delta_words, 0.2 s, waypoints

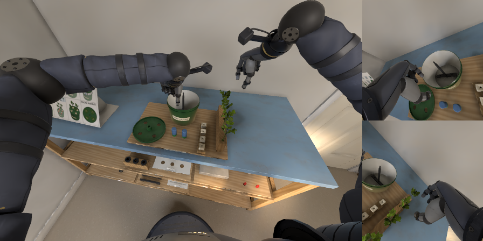R 229 257 438, 0 100 0, -7 0 100, 29, tips 15 16 124, 15 77 125, 6 44 74, -10 40 66, -21 39 60. L -24 351 450, 0 100 3, 27 2 -96, 29, tips 15 -16 125, 15 -77 126, 6 -44 74, -10 -40 65, -22 -39 59. Camera 562, 0 74 67, 100 0 0

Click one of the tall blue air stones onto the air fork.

R right 1 open 1t500500500i500500500m500500501r500500500l500500500 L left 11 down 32 near 38 ccw 8 tipleft 1 open 1t500500500i500500500m500500500r500500501l500500501
